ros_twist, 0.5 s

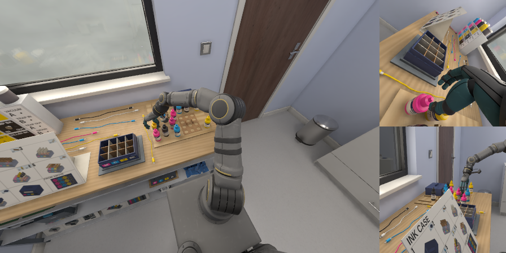R 516 179 144, 0 1 -100, 32 95 1, 38, tips 12 14 105, 21 65 105, 6 65 106. Base. Camera 12 133 711, 59 -21 -78, -33 -94 0

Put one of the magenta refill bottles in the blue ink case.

twist: {linear: {x: 0.001, y: -0.001, z: -0.023}, angular: {x: 0.00, y: 0.00, z: 0.00}}
gripper: {position: 0.034}
thumb: {thumb_x: 0.002, thumb_y: 0.008, thumb_z: 0.000}
index: {index_x: -0.002, index_y: -0.006, index_z: 0.000}
middle: {middle_x: 0.000, middle_y: -0.008, middle_z: 0.000}
cmd_vel: {linear: {x: 0.000, y: 0.000}, angular: {z: 0.000}}
